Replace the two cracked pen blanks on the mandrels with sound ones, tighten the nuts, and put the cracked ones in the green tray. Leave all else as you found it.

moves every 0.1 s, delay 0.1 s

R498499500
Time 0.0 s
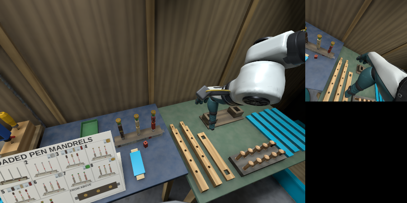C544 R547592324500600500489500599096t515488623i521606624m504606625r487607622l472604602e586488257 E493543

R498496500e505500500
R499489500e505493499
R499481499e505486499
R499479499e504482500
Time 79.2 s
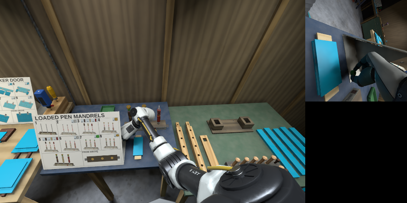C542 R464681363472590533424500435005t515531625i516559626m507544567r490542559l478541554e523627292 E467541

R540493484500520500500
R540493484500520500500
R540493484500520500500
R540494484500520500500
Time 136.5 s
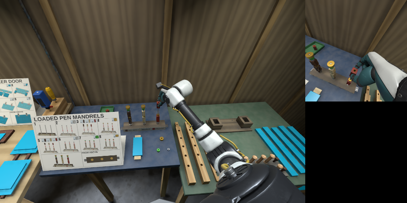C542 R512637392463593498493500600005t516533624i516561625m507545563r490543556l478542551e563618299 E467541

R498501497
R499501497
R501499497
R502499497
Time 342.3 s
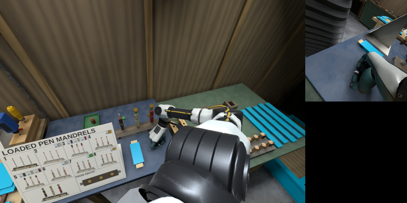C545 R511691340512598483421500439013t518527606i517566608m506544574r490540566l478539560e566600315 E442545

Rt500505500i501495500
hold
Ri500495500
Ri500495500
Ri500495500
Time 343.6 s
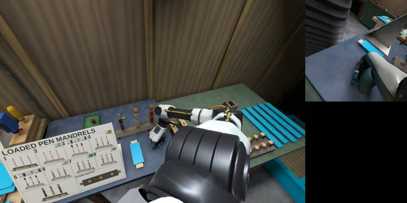C545 R511691340512598483421500439001t518534606i519557608m507544571r490540563l479540557e566600315 E442545

Ri500497499m500500497l500500498
Rr499501499
R499498500
R500493500
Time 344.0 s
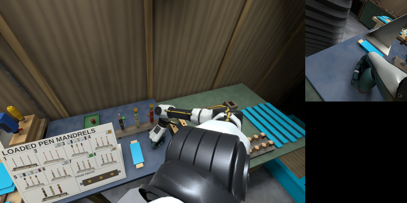C545 R511691340512598483421499439001t518534606i518557608m507544567r490541560l479540555e566600315 E442545

R499487500501499500500
R495487500505496504500
R490490500509493509500
R487493501512491512500
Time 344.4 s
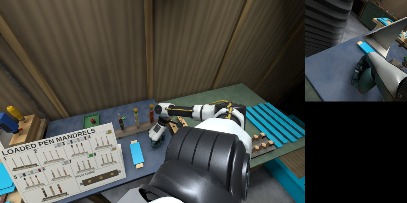C545 R510687340509599488423500437001t518534606i518557608m507544567r490541560l479540555e568596317 E442545

R486494501513490513500
R487496501513490513500
R488497501512490514500
R490498501511490514500
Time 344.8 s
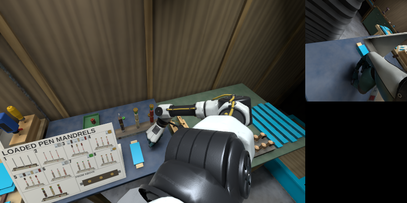C545 R504686342492600505432499427001t518534606i518557608m507544567r490541560l479540555e570589319 E442545

R490498501511491515500
R491499501511491515500
R492499500511491515500
R493500500510491516500
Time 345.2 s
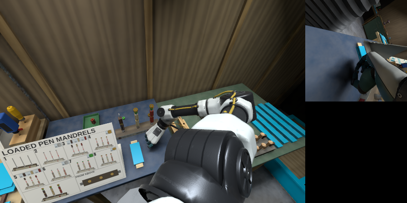C545 R499686343468593519444498417001t518534606i518557608m507544567r490541560l479540555e572585320 E442545

R494500500510492516500
R494500501509492516500
R494500500509491516500
R493501501510491517500
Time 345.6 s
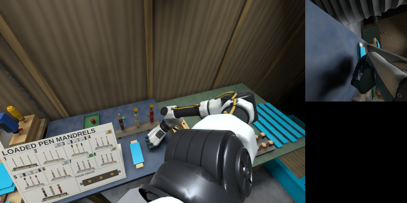C545 R497686343449582525453498412001t518534606i518557608m507544567r490541560l479540555e572586320 E442545

R494501500509492515500
R495500500506495510500
hold
hold
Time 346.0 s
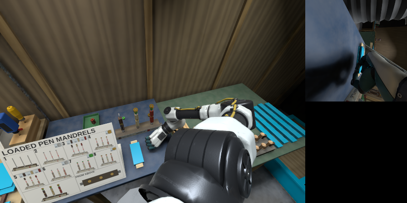C545 R494686344434569528461500408001t518534606i518557608m507544567r490541560l479540555e572591317 E442545

hold
R500501500
R500503500
R499504499
R499504499
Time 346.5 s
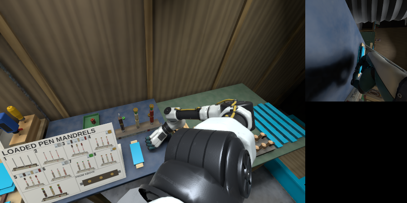C545 R495687344433569528461500408001t518534606i518557608m507544567r490541560l479540555e572592316 E442545

R499504499
R499504499
hold
R499500500
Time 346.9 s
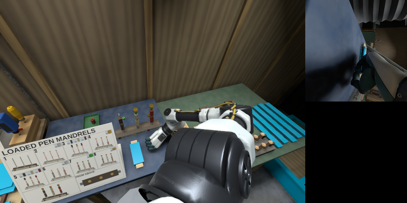C545 R495689344433569528461500408001t518534606i518557608m507544567r490541560l479540555e571595314 E442545

hold
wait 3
R499499499
hold
Rt500501500m500500501
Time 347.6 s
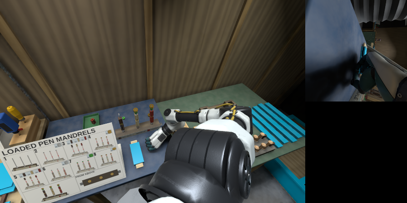C545 R495689344434569528461500408001t518534606i518557608m507544567r490541560l479540555e571596314 E442545

hold
hold
R499499500t500501500i500498499
Rt500500499i500499500m500500499
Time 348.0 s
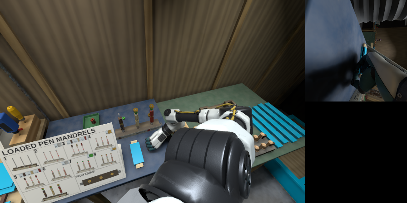C545 R495689344434569528461500408002t518534606i518557608m507544568r490541560l479540555e571596314 E442545

Rt500498500i500502500
Rt500495501i499504500
Rt500492502i499510500m500500502r500500501l500500501
Rt500492502m500499503r500500502l500499502
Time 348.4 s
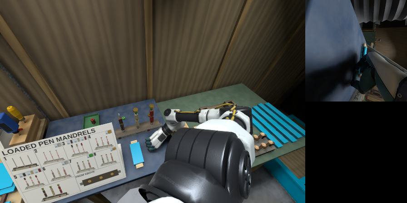C545 R495689344434569528461500408005t518531606i518559608m507544567r490541560l479540555e571596314 E442545

Rt500494500i500505500m500500505l501499503
Rt500496499i500501500m500500505r500500502
Ri500499500r500500502l500500502
Rt500500499r500500502l500500502
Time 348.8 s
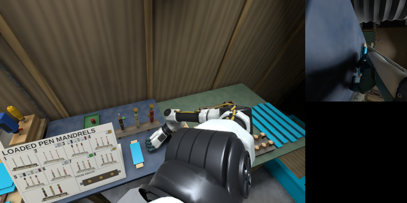C545 R495689344434569528461500408016t517524607i518567608m507543572r490541563l479539557e571596314 E442545

Ri500499499r500500503
Rt500504499i501496498m500500499r500500501l501500500
Rt500507498i501494497m500500497r500500497l501500497
Rt500508498i501493497r500500497
Rt500501501i499503501m500500502r500500502l500500501
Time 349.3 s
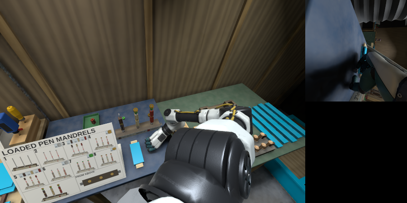C545 R495689344434569528461500408011t517527605i518563606m507543572r490541564l479539558e571596314 E442545

R499498499i499506503m500500502r500500502l500500502
R499492499m499500502r500500502
R499485500r500500501l500500501
R499479500m500500501
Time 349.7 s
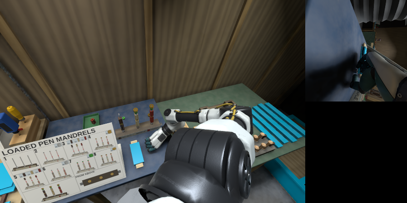C545 R495688344434569528461500408011t517528606i518566608m506543573r490540565l479539559e572595314 E442545

R499476500
R499477499
R499481499
R499488499500499500500
